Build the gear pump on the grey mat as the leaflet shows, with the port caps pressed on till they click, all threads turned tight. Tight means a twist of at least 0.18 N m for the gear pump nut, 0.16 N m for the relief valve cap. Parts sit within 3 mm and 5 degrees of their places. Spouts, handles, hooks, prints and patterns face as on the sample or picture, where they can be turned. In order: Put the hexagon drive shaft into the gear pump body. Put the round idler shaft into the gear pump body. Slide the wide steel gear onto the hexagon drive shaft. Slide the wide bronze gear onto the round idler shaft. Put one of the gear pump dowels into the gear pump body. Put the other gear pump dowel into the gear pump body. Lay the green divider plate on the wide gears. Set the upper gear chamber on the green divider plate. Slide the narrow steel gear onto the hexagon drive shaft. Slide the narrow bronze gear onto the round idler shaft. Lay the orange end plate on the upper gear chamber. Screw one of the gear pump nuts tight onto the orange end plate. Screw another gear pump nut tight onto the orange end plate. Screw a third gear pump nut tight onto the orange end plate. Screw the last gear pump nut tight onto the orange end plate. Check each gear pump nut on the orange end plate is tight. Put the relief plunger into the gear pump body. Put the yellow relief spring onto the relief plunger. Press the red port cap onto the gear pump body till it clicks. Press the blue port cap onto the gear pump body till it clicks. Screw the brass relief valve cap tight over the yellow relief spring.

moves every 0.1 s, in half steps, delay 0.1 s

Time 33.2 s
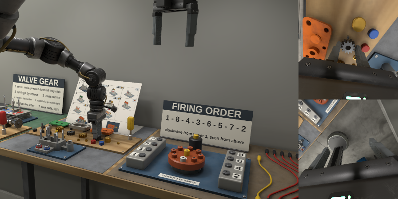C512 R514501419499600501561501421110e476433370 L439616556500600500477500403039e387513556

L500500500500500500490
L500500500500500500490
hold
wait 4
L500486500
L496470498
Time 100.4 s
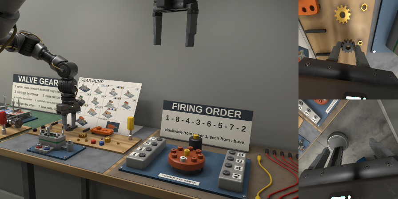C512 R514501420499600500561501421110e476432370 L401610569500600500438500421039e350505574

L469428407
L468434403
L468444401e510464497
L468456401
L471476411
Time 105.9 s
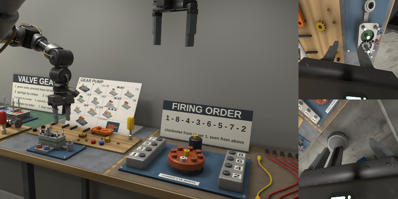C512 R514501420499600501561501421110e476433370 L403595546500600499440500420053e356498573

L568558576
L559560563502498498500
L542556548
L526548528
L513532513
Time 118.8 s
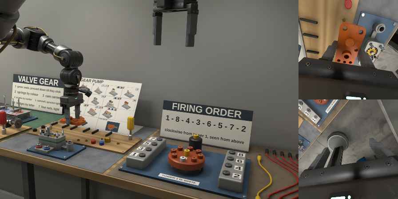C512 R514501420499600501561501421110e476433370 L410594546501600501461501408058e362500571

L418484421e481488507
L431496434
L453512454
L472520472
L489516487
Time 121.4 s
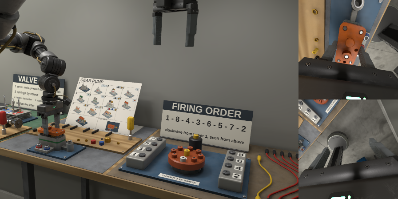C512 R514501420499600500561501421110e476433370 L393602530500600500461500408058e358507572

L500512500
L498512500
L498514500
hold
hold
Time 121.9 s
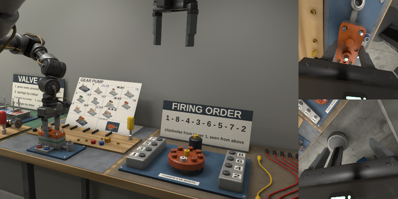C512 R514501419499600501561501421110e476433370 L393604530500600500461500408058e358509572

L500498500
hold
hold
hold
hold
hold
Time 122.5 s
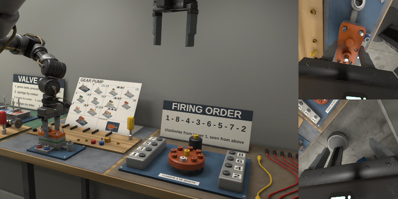C512 R514501420499600501561501421110e476433370 L393605530500600500461500408058e358509572

L500500500500500500510
L498500500500500500508
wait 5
L500500500
L500494500
L502480500
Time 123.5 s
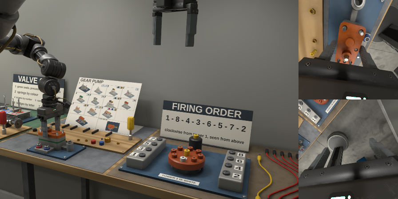C512 R514501420499600501561501421110e476433370 L393605530500600500461500408066e358509572

L502464500
L502450500
L508448501500500500461
L528458506
L555474510500498500500e539462485
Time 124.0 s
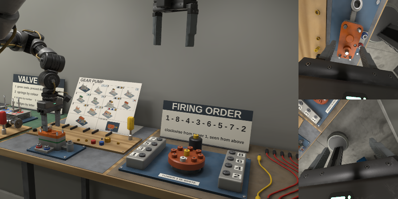C512 R514501420499600501561501421110e476433370 L394596530500600500461500408066e358503572

L587494517500496502500e564462477
L611504521500496500500
L622512524500496500500
L622520524500496500500
L622524524500494500500
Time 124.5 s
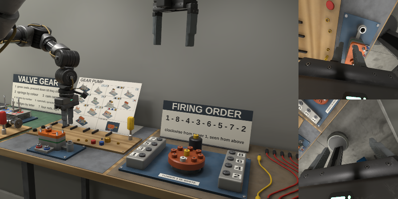C512 R514501420499600501561501421110e476433370 L410594533500600500463500407027e371498567

L622526524
L622530524500494498500e587522443
L622532524
L621534524502494498500
L615538521502496500500
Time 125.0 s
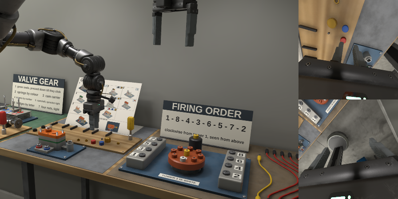C512 R514501420499600500561501421110e476433370 L442601539500600499467499406027e391503555

L603540520502496500500
L585538517500496500500
L557532513
L536524507
L516516503502500498500
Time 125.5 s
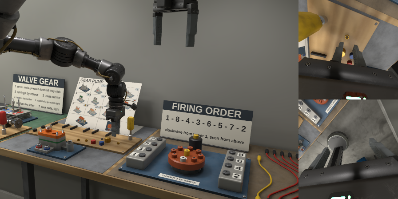C512 R515501419499600501561501421110e476433370 L464609544499600499470499404027e410514531

hold
hold
hold
hold
L500498500
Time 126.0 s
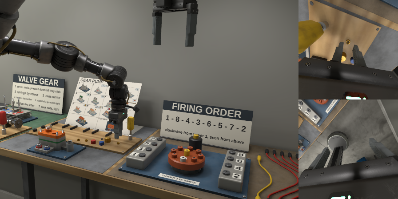C512 R514501420499600500561501421110e476433370 L466611544500600500470500404027e412517527

hold
L500506500
L500518502
L500530500500498500500
L500538500
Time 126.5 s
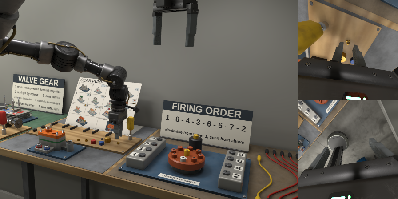C512 R514501419499600501561501421110e476433370 L467612544500600500471500404027e412518526

L498536500
L500526500
L500514500
hold
hold
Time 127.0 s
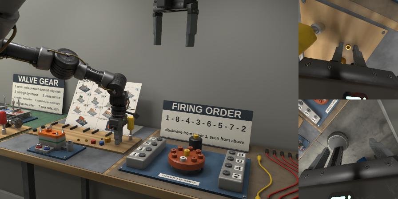C512 R514501419499600501561501421110e476433370 L467619544500600500471500404027e413525520

L500500500500500500473
hold
hold
hold
hold
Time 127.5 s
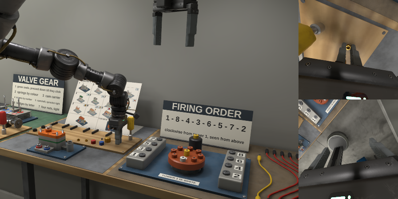C512 R514501419499600501561501421110e476433370 L467619544500600500471500404012e413525520

hold
L496488500
L490476497
L473460492500498500500
L455450484
L433444479498496500500
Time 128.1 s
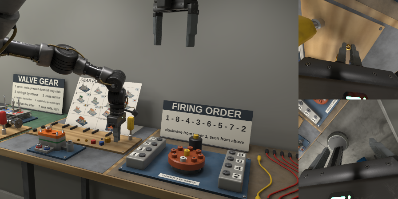C512 R515501419499600501561501421110e476433370 L464615543500600501472500404012e411520528

L416444471498494500500
L402448466498492500500
L397454462500492500500e423468580
L395460462500492502500e433466563
L393466461498492502500e438462553
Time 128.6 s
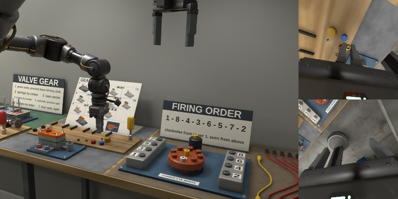C512 R514501420499600501561501421110e476433370 L446603537501600501476501403012e392510552

L391470461498492502500e442466546
L389474461498492502500e449460538
Re500500498 L387478461498492504500e453464530
Re500498498 L389482463498492504500e456472527
L397492464498492504500
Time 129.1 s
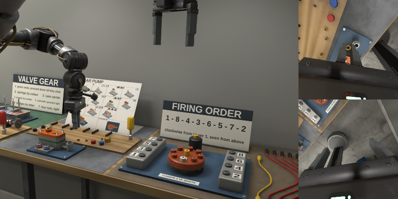C512 R514501420499600500561501421110e476433370 L422596528501600501482501402012e379501563

L410500469500494502500
L434508477500494502500
L457516485
L479514492
hold
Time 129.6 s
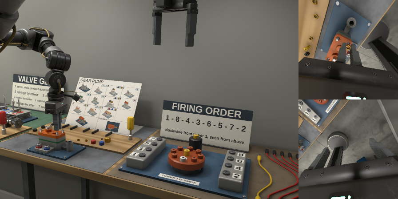C512 R514501420499600501561501421110e476433370 L403596521500600500487500401012e372502567

L498502500
hold
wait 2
L500502500
L502506500
L502510500
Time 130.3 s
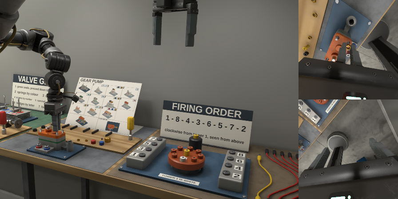C512 R514501420499600501561501421110e476433370 L402597521500600500487500401012e372502567

L500512500
L500512500
L500512500
L500512500
L500512500
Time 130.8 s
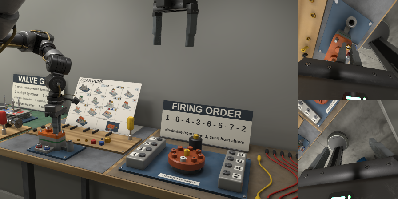C512 R514501420499600501561501421110e476433370 L402599521500600500487500401012e372505567

L500508500
L500500500
hold
hold
hold
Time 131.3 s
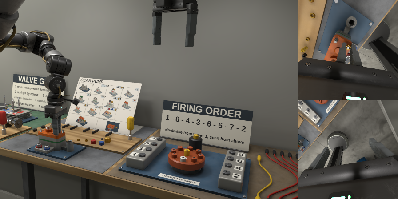C512 R514501419499600501561501421110e476433370 L402600521500600500487500401012e372505566

hold
hold
L500500500500544500504
L500500500500588500500
L500500500500620500500
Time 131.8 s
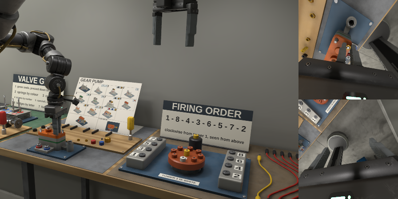C512 R514501419499600501561501421110e476433370 L402600521500600500481500402012e372505567

L500500500500622500500e506490496
L500500500500622500500
L500500500500622500500
L502500500500624500500
L502500500500624500500e504492498
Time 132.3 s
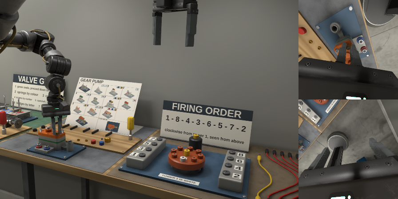C512 R514501419499600501561501421110e476433370 L402600521500600500412500452012e373504566

L502500502500624500500
L502500502500624500500
L502500502500624500500e502490500
L502500500500624498500
L504500500500624498500
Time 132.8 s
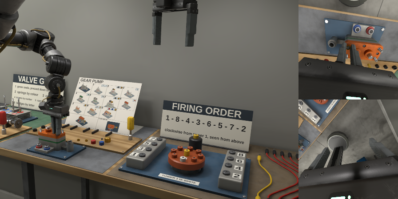C512 R514501419499600501561501421110e476433370 L402600521499600500417499556012e373503566

L504500500500624500500
L504500500500624500500e504492498
L504500500500624500500
L504500500498622498500
L504500498498622500500e504492500
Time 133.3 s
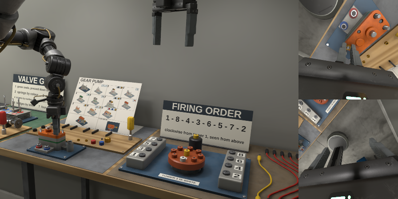C512 R514501420499600501561501421110e476433370 L402600521500600500502500600012e374501566

L504500498498622500500
L504500498500624498500
L504500498500624498500
L504500498500622498500e504492498
L502500498498624500500
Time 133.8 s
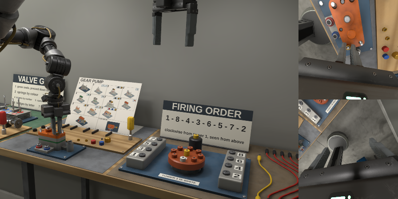C512 R514501420499600500561501421110e476433370 L402600522500600500580500561012e374500565

L502500498498624500500
L502500498500622500500e506492496
L502500498500616500500
L502500498500580500500
hold
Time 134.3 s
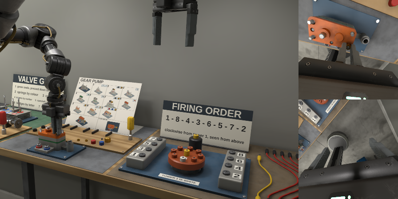C512 R514501420499600500561501421110e476433370 L402600522500600500591500458012e376498565

hold
hold
L500492498500500500510
L500486498500492500505
L502486498500456500500
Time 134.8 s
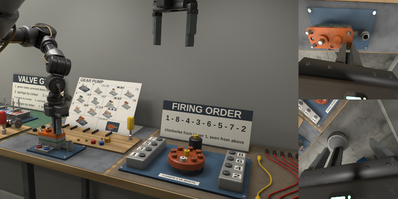C512 R514501420499600500561501421110e476433370 L402600522500600500583500444012e376497565

L500488498500412500500e496496502
L498498498500384500500e498500502
Re500500500 L498500500500376500500
L500500502500376500500
L498504502500374500500
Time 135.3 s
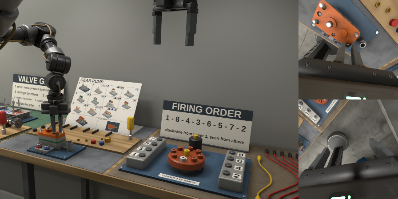C512 R514501419499600501561501421110e476432369 L403598521500600500600500505017e375496565

L500498500500376500500e496504502
L498500500500376500500
L500500500500376500500
L500502500500376500500e498508500
L500500500500376500500
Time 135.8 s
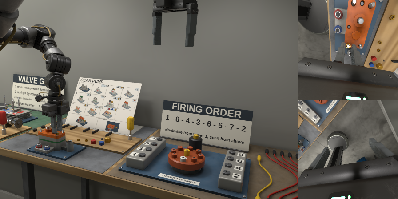C512 R514501419499600501561501421110e476432370 L402599521500600500540500592017e374499566

L500500500500374500500
L500498500500374500500e500502500
L500500500502374500500
L500500498502376500500
L500500498500376500500
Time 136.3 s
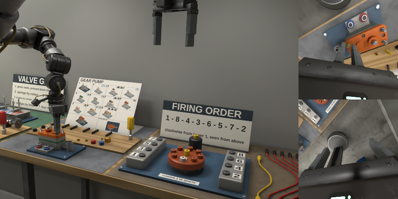C512 R514501420499600501561501421110e476433370 L402599521500600500443500582017e374500566

L500500500500376500500
L498500502500376500500e498504500
L498500502500374500500
L500498500500374500500
L500500498500376500500
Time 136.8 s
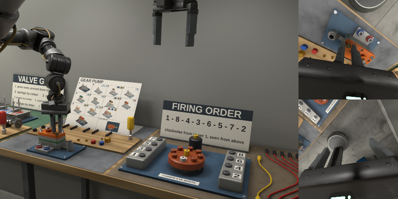C512 R514501420499600500561501421110e476433370 L402599521500600500400500506017e373501566

L500500498500376500500e502502498
L500500500500376500500
L500500502500376500500
L500500500500376500500
L498502500500382500500
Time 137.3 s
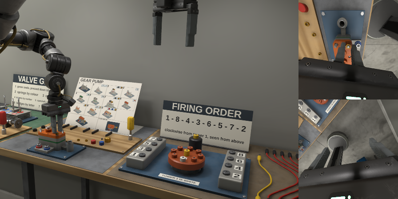C512 R514501419499600501561501421110e476433370 L403599521500600500441500419017e372503566

L500506500500420500500e500506500
L500512500500464500500
L500510500500492500500
hold
hold
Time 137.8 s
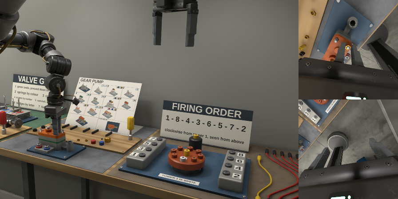C512 R514501419499600501561501421110e476433370 L402600521500600500493500400017e372505566

L500500500500500500491
hold
hold
hold
L500500500500508500500
L500500500500546500500
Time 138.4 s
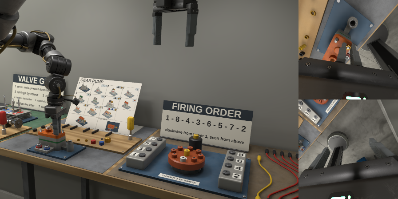C512 R514501420499600501561501421110e476433370 L402600521500600500493500400012e372505566

L500500500500588500495
L500500500500616500504e502492500
L500500500500622500500
L500500500500624500500
L500500500500624500500e504490498
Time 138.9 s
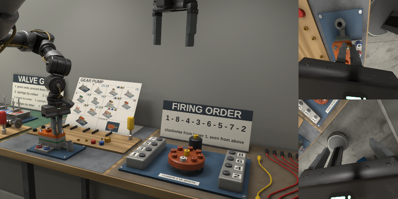C512 R514501419499600501561501421110e476433370 L402600521500600500434500425012e372504566

L500500502500624500500
L502500502500624500500
L502500502500624500500
L502500502500624500500e506492494
L502500502500626498500
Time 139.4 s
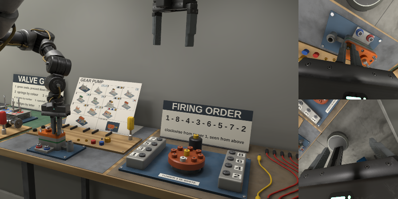C512 R514501419499600501561501421110e476432370 L402600521499600500403499526012e373503566

L504500502500624498500
L504500502500624498500e506490498
L504500500500624498500
L504500500500624498500
L504500500500624498500
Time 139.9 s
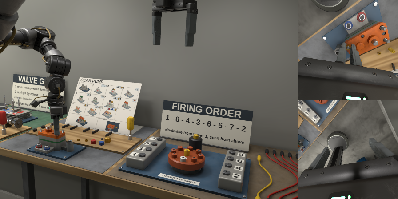C512 R514501419499600501561501421110e476433370 L402601521499600500471500596012e374501566

L504500500500624498500e504492498
L504502498500624498500
L504502498500624500500
L504502498500624500500
L504502498498624500500e506492496
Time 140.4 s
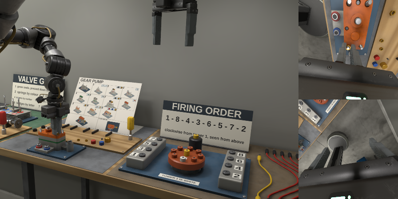C512 R514501420499600501561501421110e476433370 L402601522500600501565500576012e375499565

L504502498498626500500
L504502496498626500500
L502500496498626500500
L502500496498626500500
L502502496498618500500e506490496
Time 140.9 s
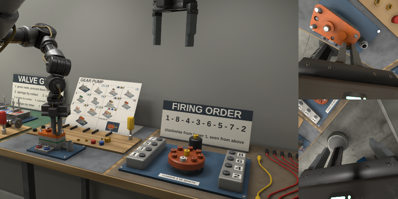C512 R514501420499600501561501421110e476433370 L402601522500600500599500486012e376498565

L502500496498578500500
L502500496500538500500
hold
hold
L500492496498498498510
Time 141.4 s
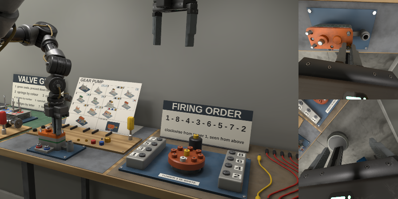C512 R514501420499600500561501421110e476432370 L402601522499600500582501443012e377496564

L500486496498492498505
L500484496498454500500
L500490498500412500500
L498498500500382500500
L498502502500378500500
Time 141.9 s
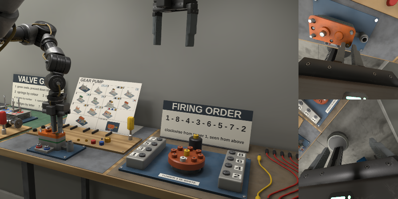C512 R514501419499600501561501421110e476432370 L402599521500600500597500476017e376495564

L500500500500376500500e496504502
L500500500500376500500
L500500500500374500500
L500498500500376500500e498500502
L500500500500376500500
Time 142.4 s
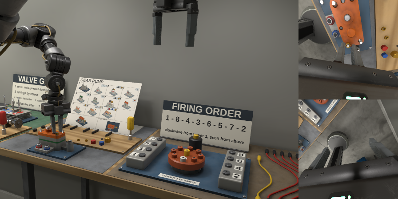C512 R514501419499600500561501421110e475433370 L402599521500600500572500569017e375497565

L500500500500376500500
L500502500500374500500
L500500500500376500500
L498500500500376500500e500504500
L500500500500376500500
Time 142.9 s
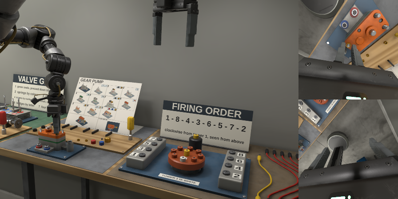C512 R514501420499600501561501421110e476433370 L402599521500600500481500598017e374499566

L500500500500374500500
L500500498500376500500
L500500500500376500500e500504500
L500500500500376500500
L500500500500374500500
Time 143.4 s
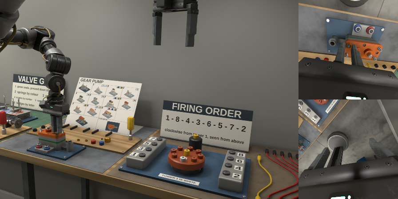C512 R514501419499600501561501421110e476433370 L402599521500600500411500546017e373500566

L498498500500374500500
L500500500500376500500e500504500
L500500500500376500500
L500500500500376500500
L498500500500374500500
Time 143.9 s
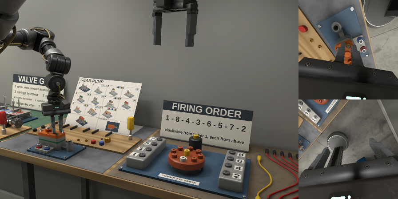C512 R514501419499600501561501421110e476433370 L402599521500600500414500449017e373501566

L500500500500376500500e500500502
L500500500500384500500
L500506500500420500500
L500514498
L500514500
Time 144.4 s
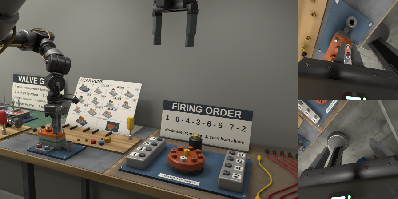C512 R514501419499600501561501421110e476433370 L402599521500600500492500400017e373503566

hold
hold
L498500500500500500491
hold
hold
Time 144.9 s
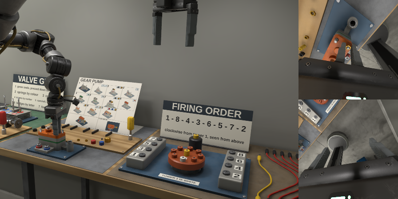C512 R514501420499600501561501421110e476433370 L402601521500600500492500400015e373504566

hold
L500500500500508500500
L500500500500544500495
L500500500500586500504
Re500498500 L500500500500616500500e504492498
L500500500500624500500
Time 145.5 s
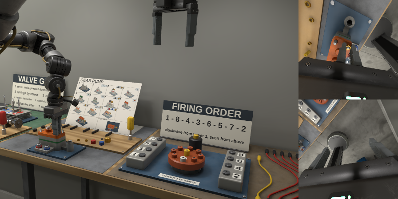C512 R514501419499600501561501421110e476433370 L402601521500600500468500405012e373504566

L500500500500624500500
L500500500500624500500
Re500498500 L500500500500626500500e506490496
L502500502500626500500
L502500502500624500500
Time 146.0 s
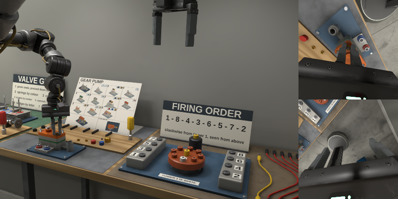C512 R514501420499600501561501421110e476433370 L402601521500600500403500476012e373503566

L502500502502624500500
L502500502502626500500e508490497
L502500502500626498500
L504500500500624498500
L504500500500624498500e504490498
